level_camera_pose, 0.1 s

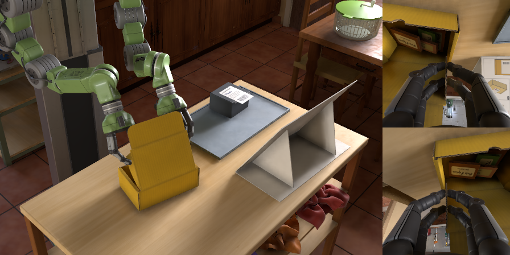R -162 925 1108, 31 81 -50, 88 -4 48, 0, tips 19 -6 146, 18 8 146, -18 7 146, -18 -7 146. L -6 925 1211, 33 81 -49, 79 4 61, 0, tips 18 7 147, 18 -7 146, -18 -7 146, -18 7 146. Base. Camera 1068, 1 59 81, 100 -3 0
R459731527531581450588496548000t500500500i500500500m500500500r500500500 L499731553533581451579504561000t500500500i500500500m500500500r500500500 B500500500

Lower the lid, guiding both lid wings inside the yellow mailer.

R458734528537572442587496550000t500510495i500485493m500486493r500514493 L498734554538572443581504559000t500489495i500517492m500513493r500487494
